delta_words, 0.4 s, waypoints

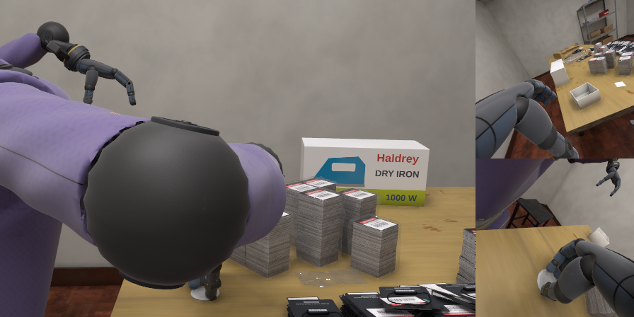R -43 310 619, 0 100 0, -48 0 88, 19, tips 17 19 107, 26 53 107, 7 53 107. L -293 113 1109, 22 94 -26, -96 16 -21, 83, tips 17 11 104, 26 -92 107, 7 -92 107. Camera 326, 0 21 98, 100 -1 0

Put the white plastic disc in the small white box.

R left 3 up 10 away 5 tipaway 0 close 15t500513497i500493497m500496498 L right 0t500500500i500500500m500500499
